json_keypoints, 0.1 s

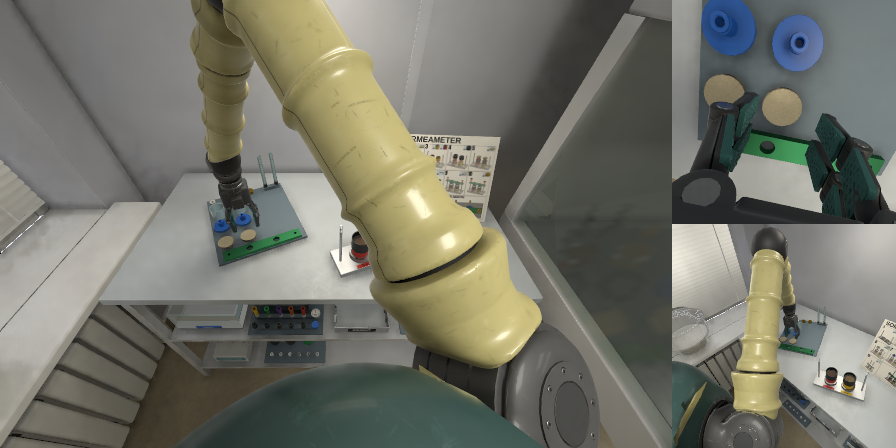R 785 -206 90, 0 0 -100, -30 -95 0, 60. Head -39 45. Camera 114 -51 706, 55 -44 -71, -63 -78 0
{"arm": {"points": [785.2, -206.8, 209.5, 797.0, -168.1, 89.6, 773.0, -244.6, 89.4]}, "head": [-0.677, 0.792]}

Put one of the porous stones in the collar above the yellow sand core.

{"arm": {"points": [787.1, -205.6, 203.2, 799.9, -166.6, 83.5, 775.9, -243.1, 82.9]}, "head": [-0.675, 0.791]}
